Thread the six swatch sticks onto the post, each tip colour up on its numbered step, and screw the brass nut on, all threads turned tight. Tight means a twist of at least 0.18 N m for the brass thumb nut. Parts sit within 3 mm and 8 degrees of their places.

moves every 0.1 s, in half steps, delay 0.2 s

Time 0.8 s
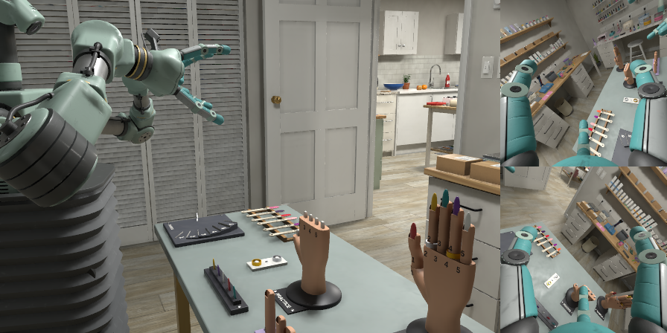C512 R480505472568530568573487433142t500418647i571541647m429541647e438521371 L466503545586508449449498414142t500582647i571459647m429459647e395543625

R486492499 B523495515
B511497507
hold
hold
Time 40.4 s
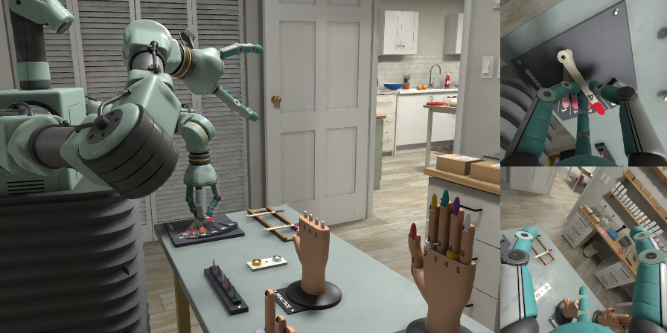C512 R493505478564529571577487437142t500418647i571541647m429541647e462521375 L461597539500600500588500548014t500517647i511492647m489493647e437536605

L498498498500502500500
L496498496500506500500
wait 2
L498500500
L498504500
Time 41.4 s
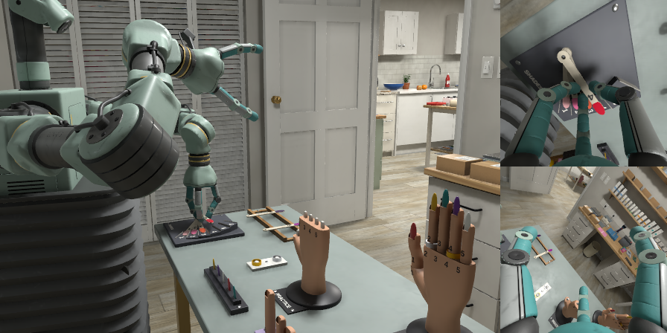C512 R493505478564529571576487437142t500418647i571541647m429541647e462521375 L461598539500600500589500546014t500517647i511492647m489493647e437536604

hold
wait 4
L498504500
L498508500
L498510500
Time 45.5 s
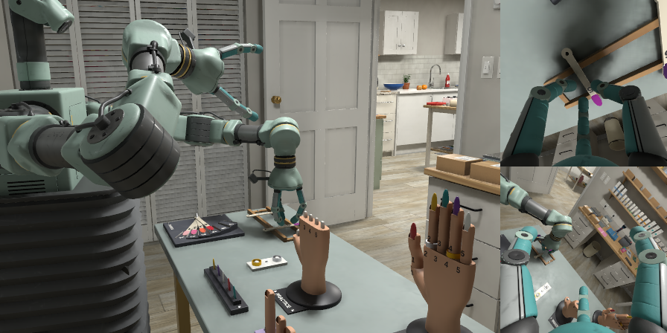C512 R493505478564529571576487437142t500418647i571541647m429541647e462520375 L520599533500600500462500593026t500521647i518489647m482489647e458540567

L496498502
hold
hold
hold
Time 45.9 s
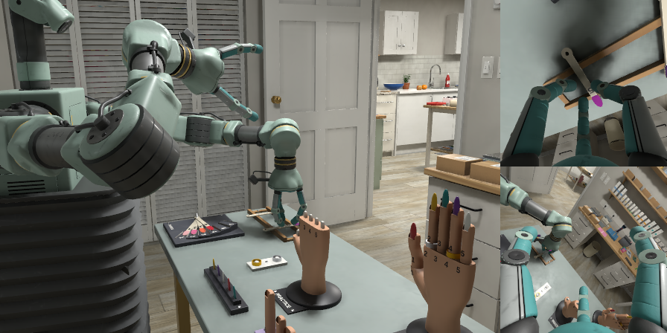C512 R493505478564529571577487437142t500418647i571541647m429541647e462520375 L520600533500600500462500593026t500521647i518489647m482489647e458540567

L496506502
L496516504
L496520504
L498516504
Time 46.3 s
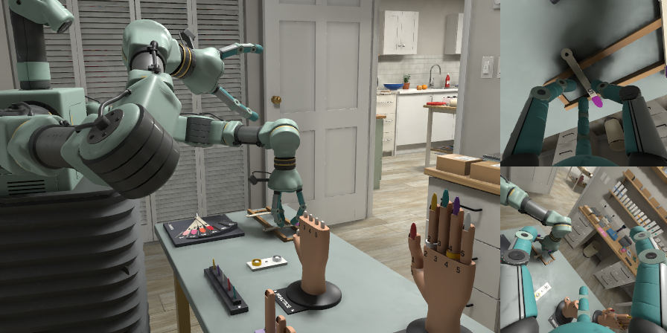C512 R493505478564529571576487437142t500418647i571541647m429541647e462520375 L520600533500600500462500593026t500521647i518489647m482489647e458540567

L498508502
L498504500t500496500i496503500m504503500
Lt500495500i495503500m505503500
Lt500495500i495503500m505503500
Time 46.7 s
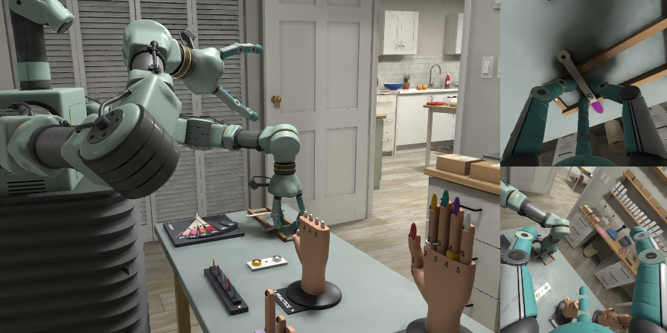C512 R493505478564529571576487437142t500418647i571541647m429541647e462520375 L520604533500600500462500593026t500521647i518489647m482489647e457542567

L496498502t500495500i494503499m505503499
Lt500500499i499501499m505503499
Lt500501499m505504499
Lt500496499i497503499m502502499
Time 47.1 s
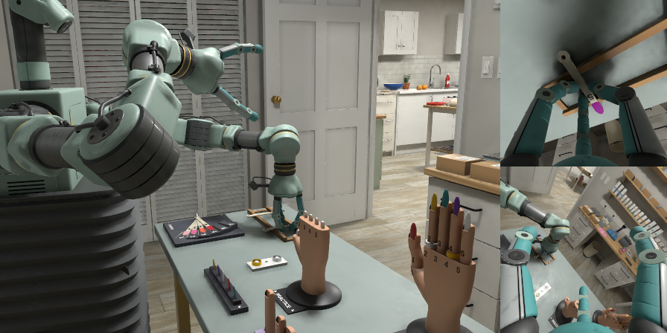C512 R493505478564529571576487437142t500418647i571541647m429541647e462520375 L520604533500600500462500593015t500517647i512492647m487492647e457542566

Lt500495499i497503499m500501499
L498496502
L498484502m500502499
L496470502500502500500
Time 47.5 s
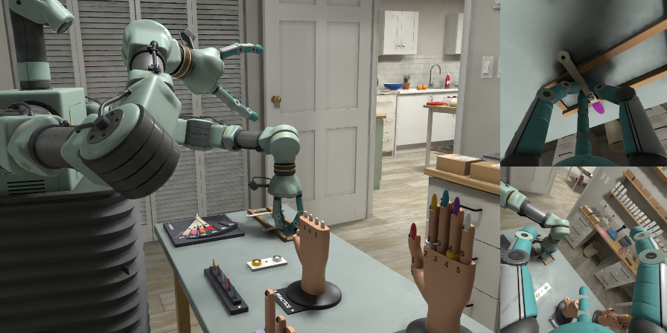C512 R493505478564529571576487437142t500418647i571541647m429541647e462520375 L520604533500600500462500593014t500517647i511492647m489492647e457543566

L492450501500516500500
L481442504500532500500
L451450509500550500500
L414470513500562500500
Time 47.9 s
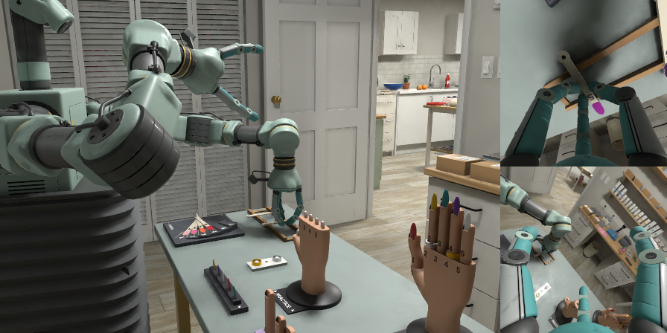C512 R493505478564529571577487437142t500418647i571541647m429541647e462520375 L520598533500600500468500595014t500517647i511492647m489492646e458540567

L383486518500570500500
L369494520500574502500e449508599
L363496522500576502500
L361500519500576502500
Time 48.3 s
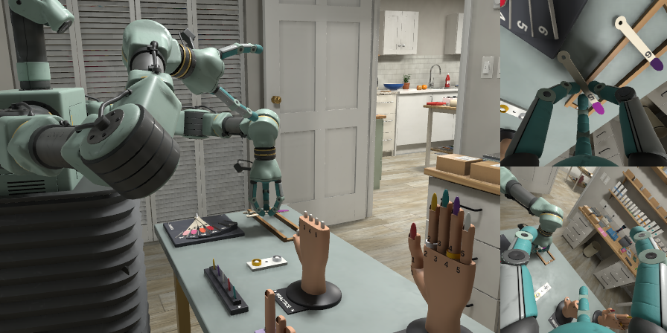C512 R493505478564529571577487437142t500418647i571541647m429541647e462520375 L504593535501600500506499600014t500517647i511492647m489492646e453536581

L363500520500576502500
L369500518500572502500
L390500516500564502500
L412504513500550502500
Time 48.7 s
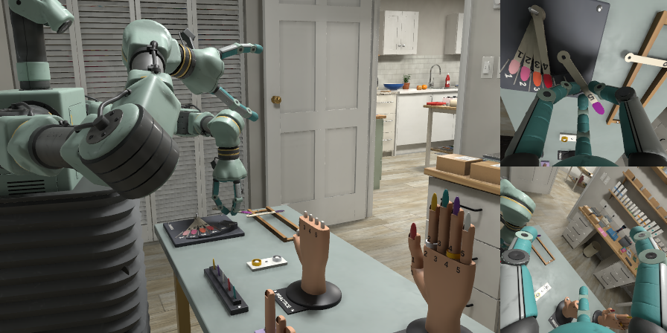C512 R493505478564529571577487437142t500418647i571541647m429541647e462521375 L479593539501600500552499585014t500517647i511492647m489492646e443536597

L447512506500530502500
L474518503
L490514501
hold
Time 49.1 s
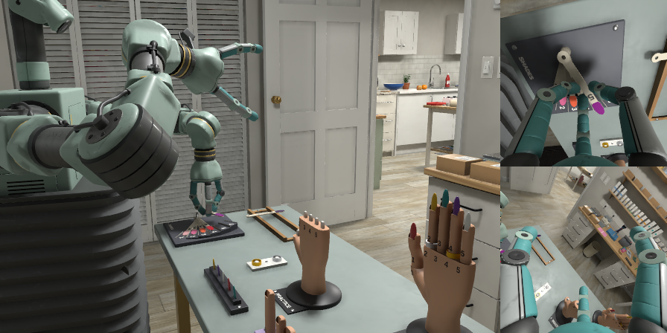C512 R493505478564529571577487437142t500418647i571541647m429541647e462521375 L465595541501600500574499567014t500517647i511492647m489492646e437536605

L498500500
hold
hold
hold
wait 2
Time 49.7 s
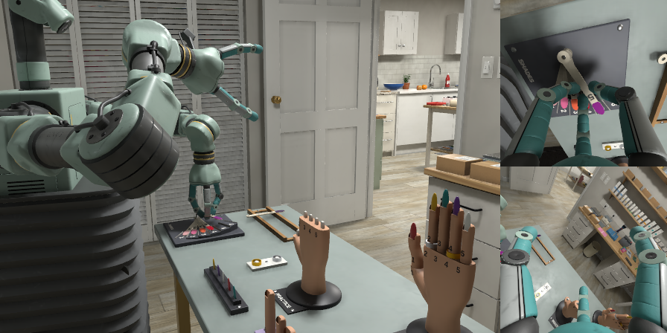C512 R493505478564529571577487437142t500418647i571541647m429541647e462521375 L464596541500600500574500567014t500517647i511492647m489492646e436537605

L496500500500504500500
L496502498
L496502498500504500500
hold
L498500500
L498502500
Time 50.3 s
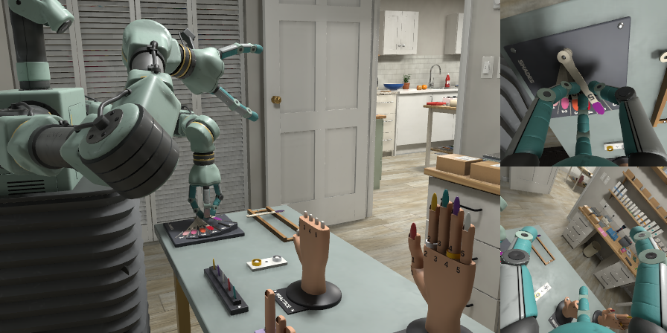C512 R493505478564529571576487437142t500418647i571541647m429541647e462521375 L464597541500600500576500565014t500517647i511492647m489492646e437537605

L498506500
L498506500
hold
hold
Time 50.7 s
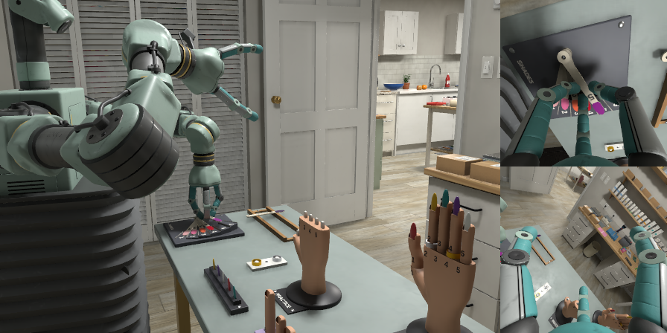C512 R493505478564529571576487437142t500418647i571541647m429541647e462521375 L464598540500600500576500565014t500517647i511492647m489492646e437538605

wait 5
L498500502
L498504502
L498506502
Lt500497499i499502499
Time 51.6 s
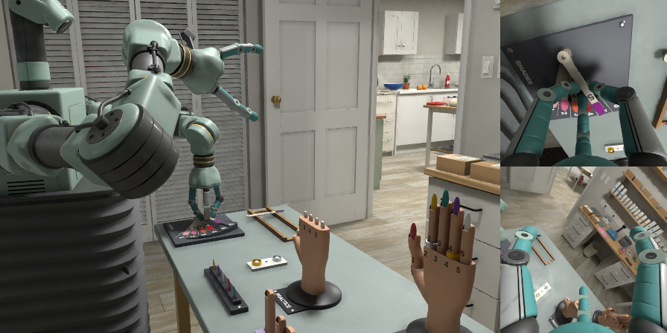C512 R493505478564529571576487437142t500418647i571541647m429541647e462521375 L464598540500600500576500565014t500517647i511492647m489492646e437538605

Lt500499500i500501500m500501500
Lt500501500i501500500m499500500
Lt500502500i502499500m498499500
Lt500503500i503498500m497498500
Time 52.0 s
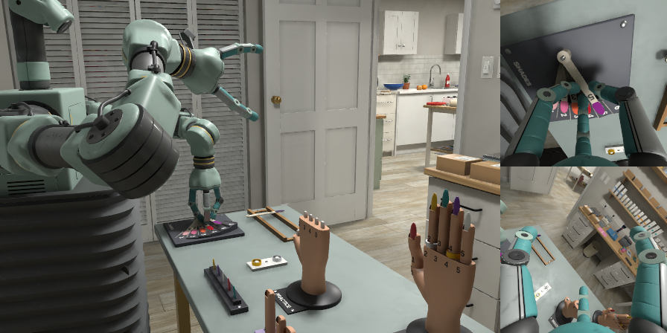C512 R493505478564529571576487437142t500418647i571541647m429541647e462521375 L464600541500600500576500565014t500517647i511492647m489492646e436539605

Lt500504500i504498500m496497500
L498498500t500502499i505498500m495498500
hold
Lt500499499
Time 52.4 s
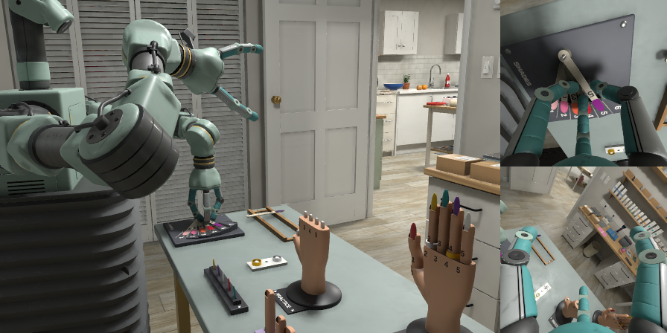C512 R493505478564529571576487437142t500418647i571541647m429541647e462521375 L464600541500600500576500565021t500521648i514491647m486491646e436539605

hold
L498496502
L498484502500498498500
L502470502500490498500
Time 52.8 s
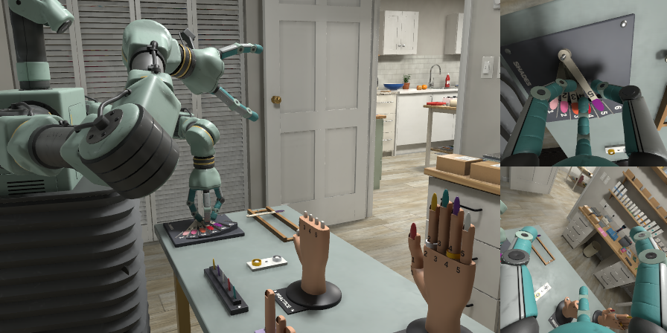C512 R493505478564529571576487437142t500418647i571541647m429541647e462521375 L464600540500600500576500565026t500521646i518489647m482489646e436539605

L519464510500472500500
L544468523498452500500
L572478538498434500500
L591490550500424500500
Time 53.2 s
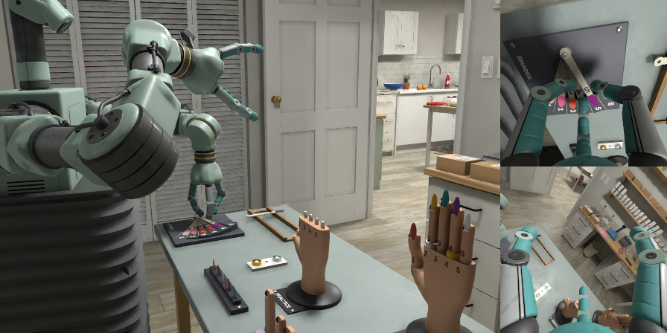C512 R493505478564529571576487437142t500418647i571541647m429541647e462521375 L466595542500600500568500573026t500521646i518489647m482489646e437537605

L599496553500420500500
L603498553500420500500
L603496553500420498500
L601498553500422498500
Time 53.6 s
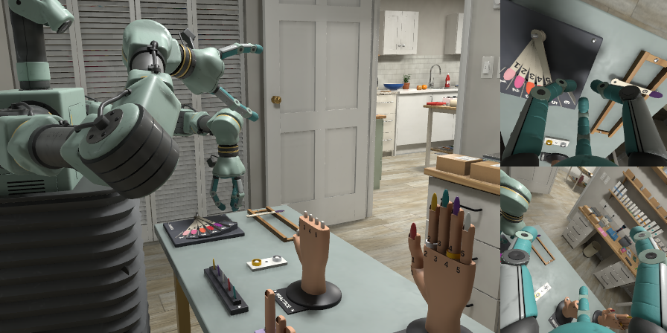C512 R493505478564529571576487437142t500418647i571541647m429541647e462521375 L483593550500600500527500596026t500521646i518489647m482489646e437537604

L593498550500426498500
L582500545500436498500
L557508530502454498500
L532520518502474498500
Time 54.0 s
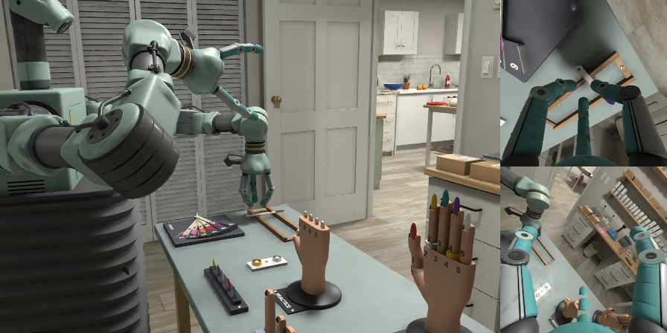C512 R493505478564529571576487437142t500418647i571541647m429541647e462521375 L502593560500600499478501598026t500521646i518489647m482489646e442537599

L511528507
L504530504
L498520500
L498508500
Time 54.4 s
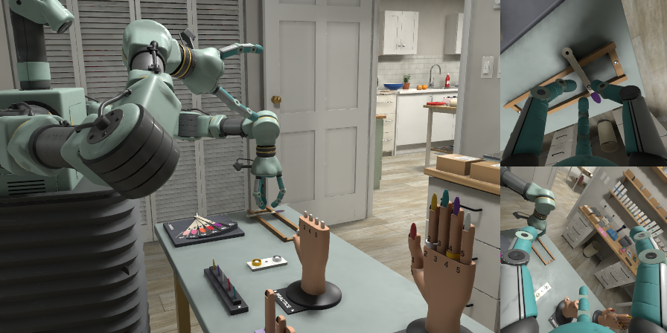C512 R493505478564529571576487437142t500418647i571541647m429541647e462521375 L508598563500600500462500593026t500521646i518489647m482489646e445539595

hold
hold
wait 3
L496506500
L496516500
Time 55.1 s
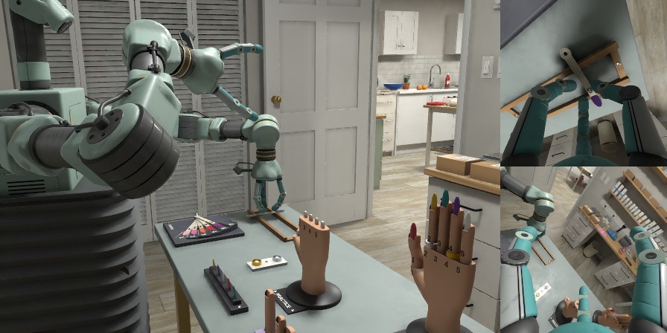C512 R493505478564529571576487437142t500418647i571541647m429541647e462521375 L508600563500600500463500593026t500521646i518489647m482489646e445541594

L496520500
L498516500
L498510502500498500500
L498506502t500496500i496503500m503502500
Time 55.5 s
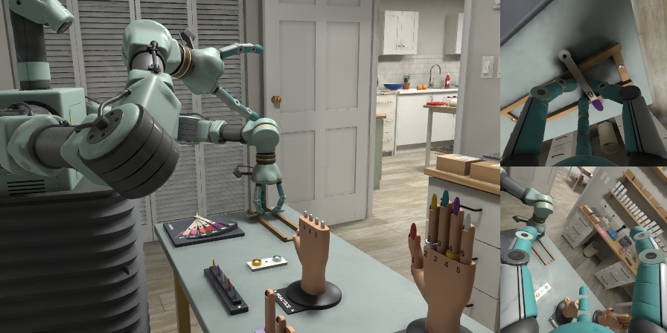C512 R493505478564529571576487437142t500418647i571541647m429541647e462521375 L508603563500600500463500593026t500521646i518489647m482489646e444543594

Lt500495500i495503500m504503500
Li495503499
Lt500495500i495503499m504503500
Lt500501500i499501500m505503500
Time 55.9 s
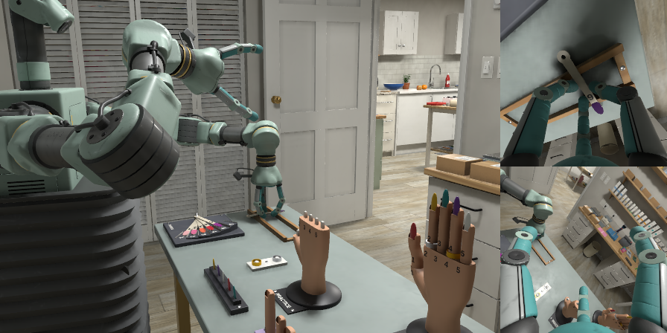C512 R493505478564529571576487437142t500418647i571541647m429541647e462521375 L508604563500600500462500592019t500518647i515491647m485491647e444544594

Lt500501500
Lm506504499
Lt500495498i497502498m502502498
L498496500
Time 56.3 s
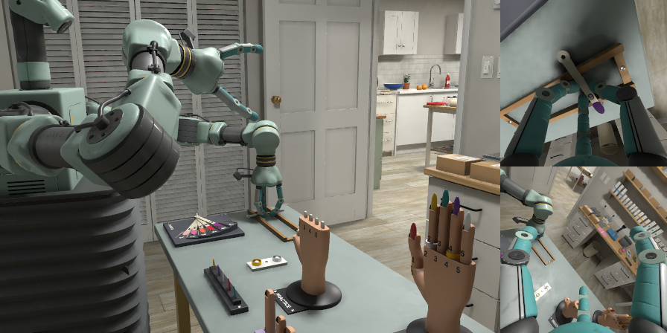C512 R493505478564529571576487437142t500418647i571541647m429541647e462521375 L508604563500600500462500592016t500519647i513492647m488493647e444544594

L498484500t500496499i498502499m499501499
L496468500500504500500
L492450499500516500500
L481440494500532500500
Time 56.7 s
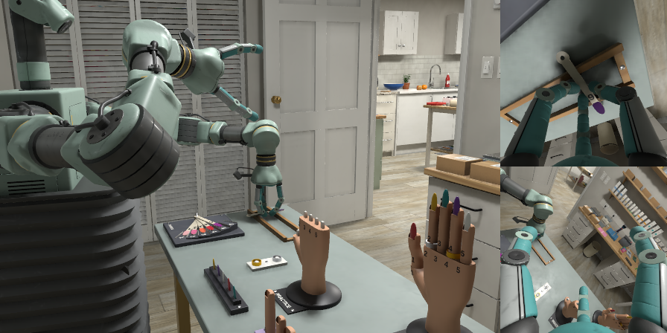C512 R493505478564529571576487437142t500418647i571541647m429541647e462521375 L508603563500600500462500592014t500517647i512492646m489493646e444543594

L450452477500550500500
L416470461500564500500
L389488450500572502500
L377494445498576502500
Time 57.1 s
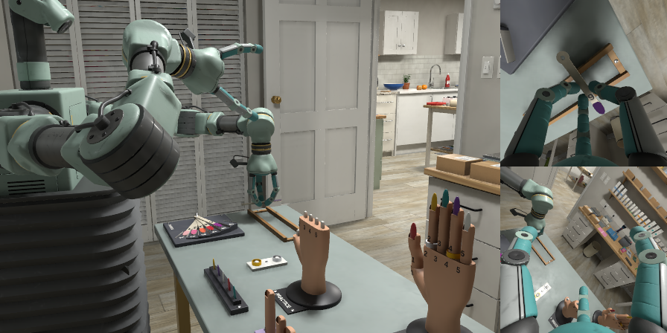C512 R493505478564529571577487437142t500418647i571541647m429541647e462521375 L503594560500600500484500599014t500517647i512492646m489493646e443537597

L373498442498576502500
L377500443500572502500
L393500450500562502500
L418502461500550500500
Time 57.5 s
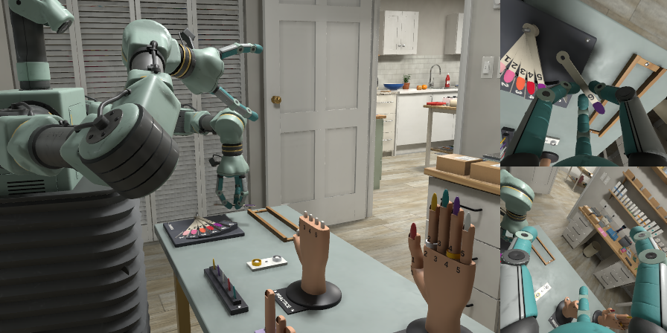C512 R493505478564529571577487437142t500418647i571541647m429541647e462521375 L481593550501600500531500595014t500517647i512492646m489493646e437536605

L448512476500532500500
L473520489
L490516497
L496506500498500502500
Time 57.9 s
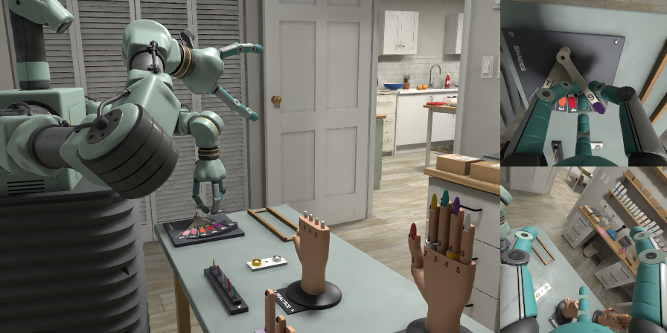C512 R493505478564529571576487437142t500418647i571541647m429541647e462521375 L467595543501600501557499582014t500517647i512492646m489493646e436537606

hold
hold
hold
hold
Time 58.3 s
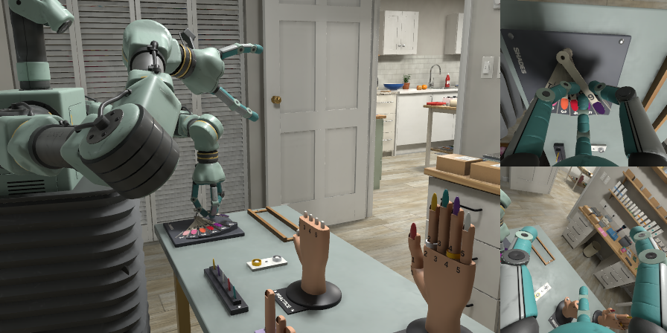C512 R493505478564529571577487437142t500418647i571541647m429541647e462521375 L466596543500600500558500582014t500517647i512492646m489493646e435538606

hold
L498502498500504500500
L498504496502508498500
hold
L498500498
L498502500
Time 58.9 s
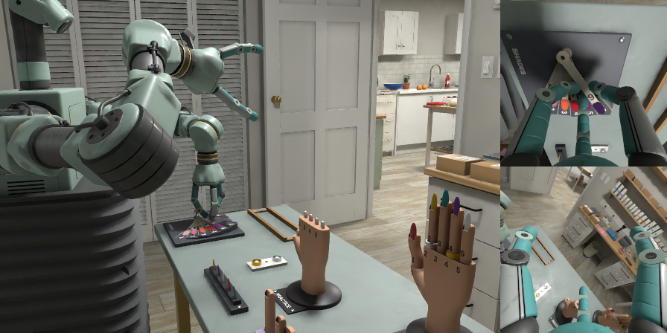C512 R493505478564529571576487437142t500418647i571541647m429541647e462521375 L466597543500600500560500580014t500517647i512492646m489493646e435538606

L498504502
L498506502
L498506502
hold
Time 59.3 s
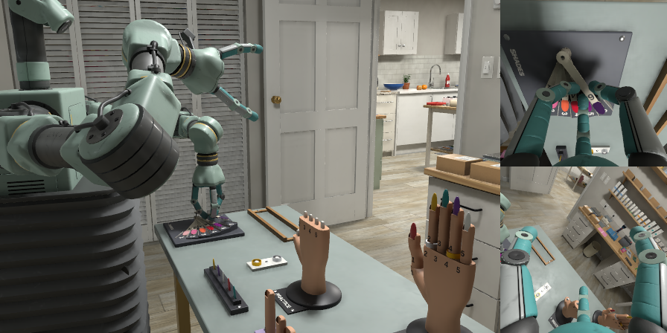C512 R493505478564529571576487437142t500418647i571541647m429541647e462521375 L466598543500600501561499580014t500517647i512492646m489493646e436539606

hold
L498498500
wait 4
R507502493502504504500t500508500i493496500m507496500 Lt500498499i500501500m500501500
R518506482503510508500t500512500i490494500m510494500 L498498500498502500500t500501500i499500500m501500500
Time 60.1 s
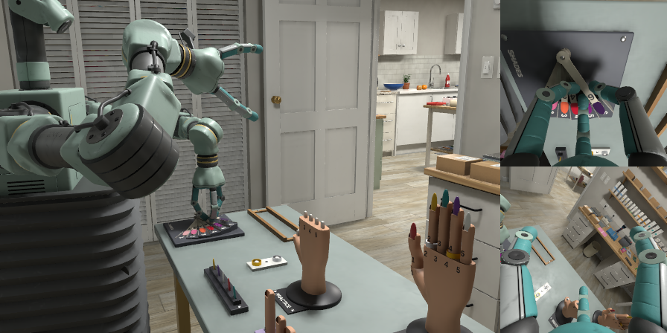C512 R493505478564529571576487437142t500418647i571541647m429541647e462521375 L466599543500600501560499580014t500517647i512492646m489493646e436539606

R536512468504520515500t500511500i491495500m509495500 Lt500502500i501499500m499499500
R549518457504528521500t500508499i491495499m509495499 Lt500503500i503499500m497499500
R558524446505530525500t500506500i491495500m509495500 L498498502500500500500t500504500i504498500m496498500
R563528438507532525500t500505500i491495500m509495500 Lt500503500i505498500m495497500
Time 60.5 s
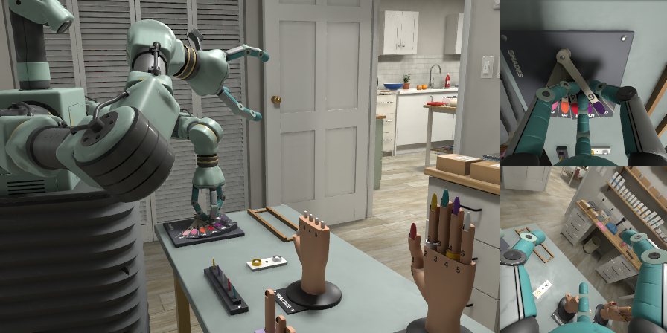C512 R498507474567532567572493431123t500431647i560535647m440535647e461521374 L466599543500600500561500579016t500519647i512491647m488492647e435540606

R564532432507534527500t500506500i490494500m510494500 Lt500501500m496498500
R562534432507536529500t500507500i490494500m510494500 L498494500
R558538432507538529500t500508500i490494500m510494500 L498482500
R556540432507538529500t500508500i490494500m510494500 L498466502m499500500
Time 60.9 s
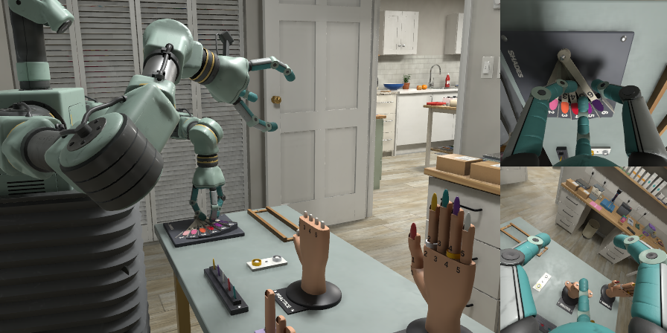C512 R510513462574541553556507417100t500438647i549528647m451528647e458523371 L466599543500600500561500579025t500522647i517489647m483490646e435540606

R552542429507538531500t500508500i490494500m510494500 L501448510502502498500t500499499
R548544427509540531500t500508500i490494500m510494500 L505436525504502496500
R542548426509542531500t500508500i489494500m511494500 L515438550511508491500
R538552428509542533500t500511500i489494500m511494500 L522448573518512486500
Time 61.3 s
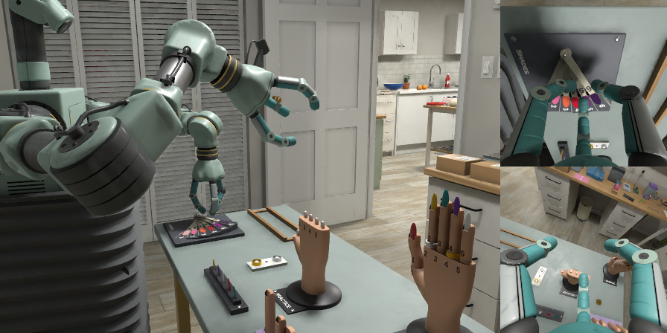C512 R521521448575554538532520407075t500448647i537521647m463521647e456524369 L467593544501600501562499579026t500521647i518489647m482489647e436536606

R532554427509542533500t500512500i490494500m510494500 L527458589520514482500
R528558429508542535500t500512500i495497500m505497500 L530462594520514482500
R524562428508544535500t500512500i496498500m504498500 L530464596522514482500
R520564430508546537500t500506499i498499499m502499499 L530462594522516480500
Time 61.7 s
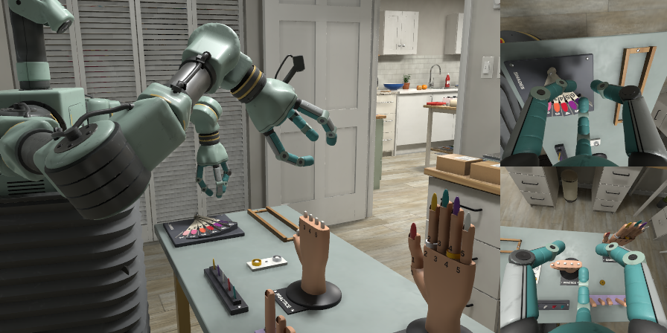C512 R528532434570568522501530404047t500462647i524514647m476514647e455524368 L472583557510599510566485573025t500521646i518489647m482489647e431526611

R516566429508550539500t500507498i489493496m511493496 L530462594522516480500
R509568433510550539500t500503500i499499500m501499500 L530462594522514480500
R503572436510552541500t500503501 L530464596522514482500
R498576439511554543500t500499501i502501501m498501501 L530464596520514482500
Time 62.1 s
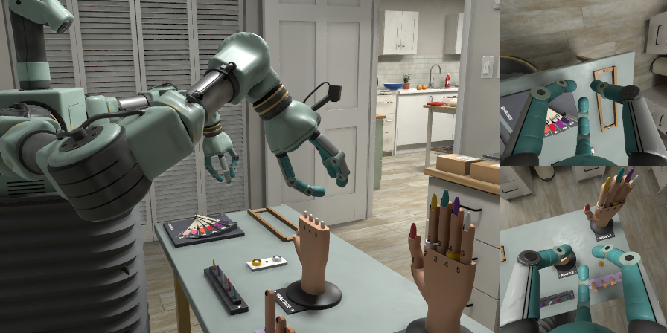C512 R532545420556583507465531411030t500472646i518510645m482510645e455525368 L478577575523595522570468563025t500521646i518489647m482489647e423519618

R494576445511558545500t500502500i502502500m498502500 L530464596520514482500
R491574451511558547500 L530462596522514480500
R488570459511558547500 L530464594522516480500
R488568466511556545500 L530464594522516480500
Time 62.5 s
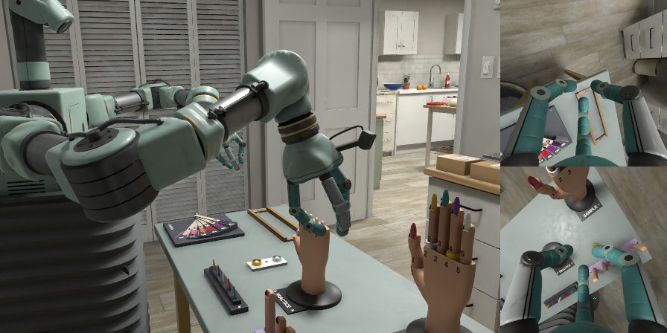C512 R531560409531595499430522432033t500474647i520512646m480512646e458526371 L485570593536588531571452552025t500521646i518489647m482489647e414516623

R488568479508546535500 L530462594522514480500
R491572489505532525500 L528462596522514480500
R492574495503516512500 L528464594520514480500
R496572498 L528466592520514482500
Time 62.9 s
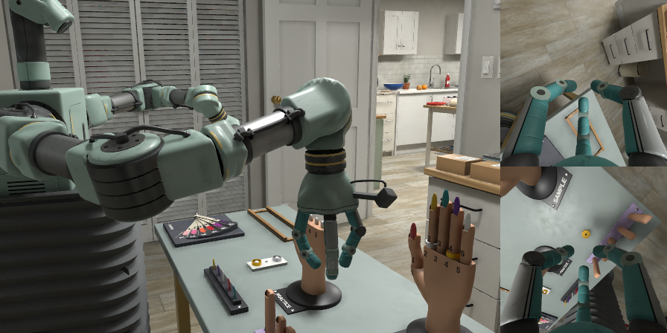C512 R528574403504600500408503460034t500475646i521513646m479513646e462528375 L491564611550578539569437537025t500521646i518489647m482489647e404516627

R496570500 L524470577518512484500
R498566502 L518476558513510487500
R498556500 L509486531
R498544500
